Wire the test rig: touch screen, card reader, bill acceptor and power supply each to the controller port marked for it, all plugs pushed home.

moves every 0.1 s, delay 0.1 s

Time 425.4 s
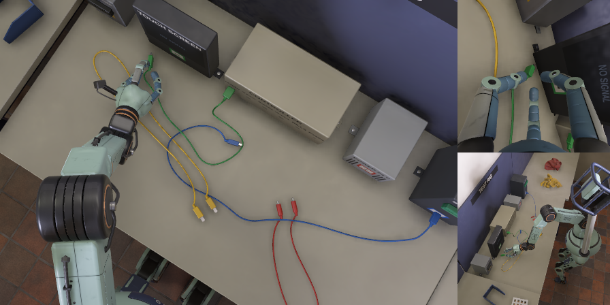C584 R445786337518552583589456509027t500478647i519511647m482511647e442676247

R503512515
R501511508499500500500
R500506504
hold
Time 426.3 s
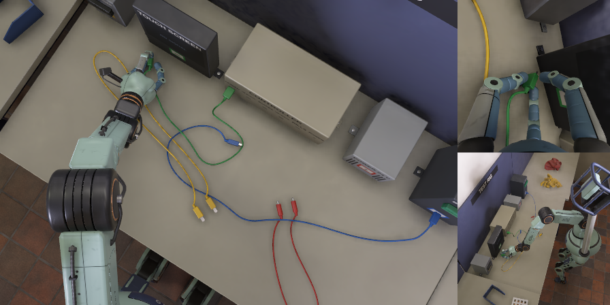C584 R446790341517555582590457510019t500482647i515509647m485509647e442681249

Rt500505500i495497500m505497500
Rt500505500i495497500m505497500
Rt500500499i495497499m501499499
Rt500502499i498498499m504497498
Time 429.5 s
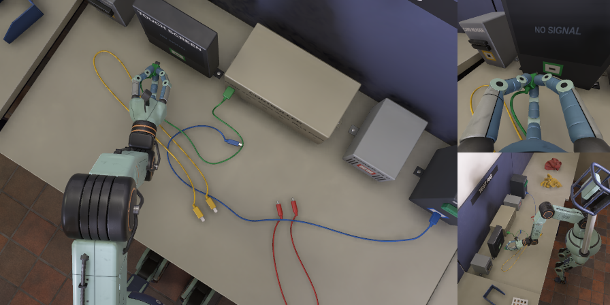C584 R453776329510526596572564475007t500487647i508504646m490507647e451677247

R507505493509509521500
R508507497509508519500
R508508503507506514500
R507508507503503508500
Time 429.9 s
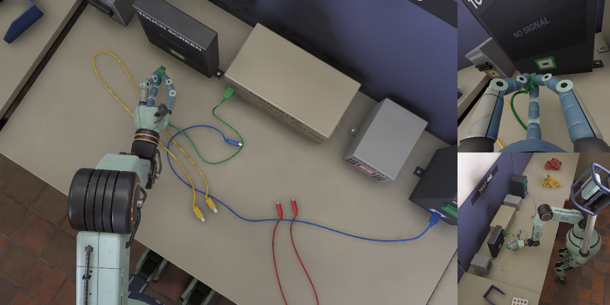C584 R457778327516516597545587478007t500487647i508504646m490507647e451683250

R505506506502501504500
R502503502501501502500
R501501501t499515492m516486489
hold
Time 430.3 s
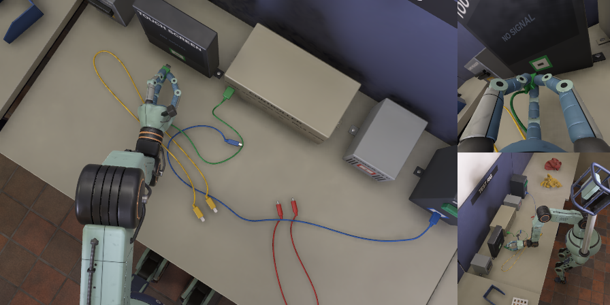C584 R458780329517515597541589479007t500487647i508504646m490507647e451686250

hold
hold
hold
R503504506503502500500t499515492i488493493
R506508513505503500500
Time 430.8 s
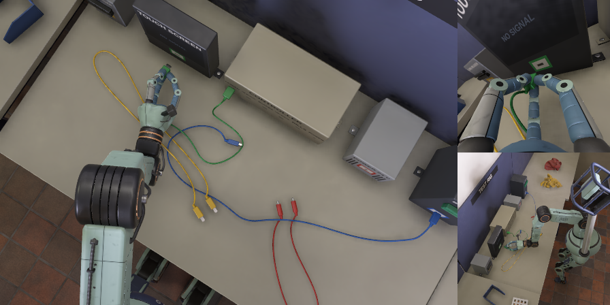C584 R459781331519513597540589480007t500487647i508505646m490507647e451687251

R508508515504503499500t500514493i485491490m518489489
R508505514503502499500
R506502510
R504501506
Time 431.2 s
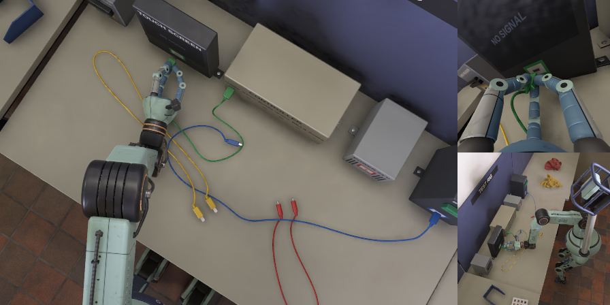C584 R462783336521509597541590483006t500487647i508504646m491507647e452694253

R502500503501500500500t500510495i490494493m512491492
R501500502
R501500501500500499500i490494494
R501500501499500498500
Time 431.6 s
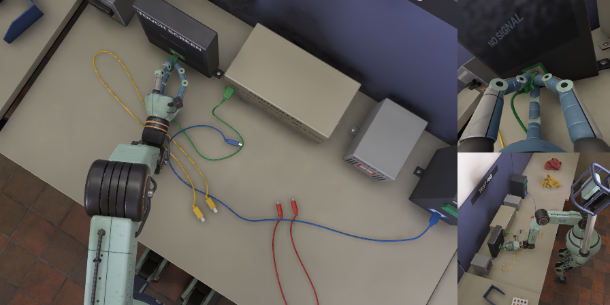C584 R463783337521508597541590484007t500487647i508505646m491508647e453695253

R500500501500500500500
R499500501502500502500
hold
R500500500500500500500
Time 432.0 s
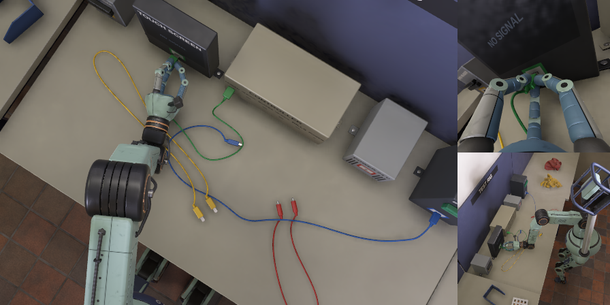C584 R462783337521507598540590485007t500487647i508504646m491508647e452695253

R501500500
hold
hold
R499500499500500499500
